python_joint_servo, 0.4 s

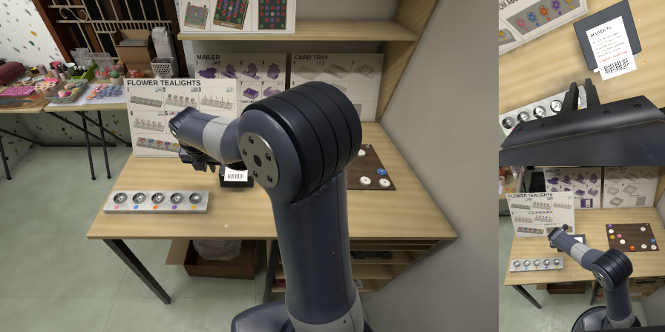R joints -31 30 82 -17 54 50, 527 219 127, 34 -7 -94, -19 -98 1, 16. Torso joints 424. Base. Head -6 45. Camera 22 146 632, 70 -7 -71, -10 -99 0
arm.servo_j([-0.540, 0.521, 1.430, -0.292, 0.949, 0.875])
arm.gripper.move(0.016)
torso.move(0.424)
base.move(0.000, 0.000, 0.000)
head.move(-0.104, 0.787)

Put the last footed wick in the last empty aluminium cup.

arm.servo_j([-0.340, 0.487, 1.512, -0.299, 0.852, 0.760])
